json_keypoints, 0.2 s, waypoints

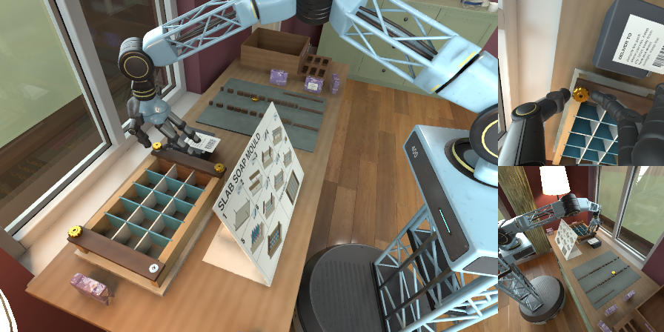R 890 -135 120, 1 0 -100, -100 2 -1, 36, tips 0 -31 176, 30 125 157, 0 28 178, -30 124 157. Base. Camera 549 500 726, 4 -70 -72, -99 -12 6
{"arm": {"points": [889.2, -135.0, 240.3, 918.0, -135.4, 120.5, 861.7, -134.3, 120.2], "thumb": [0.0, -31.1, 176.4], "index": [30.3, 124.9, 156.6], "middle": [0.0, 28.5, 178.4], "ring": [-30.3, 124.5, 157.2]}, "base": [0.0, 0.0, 0.000]}

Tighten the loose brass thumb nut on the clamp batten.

{"arm": {"points": [888.7, -135.3, 240.1, 913.7, -136.6, 120.3, 865.0, -133.9, 120.0], "thumb": [0.0, -26.1, 176.4], "index": [30.3, 125.7, 156.2], "middle": [0.0, 24.0, 178.4], "ring": [-30.3, 124.4, 157.3]}}
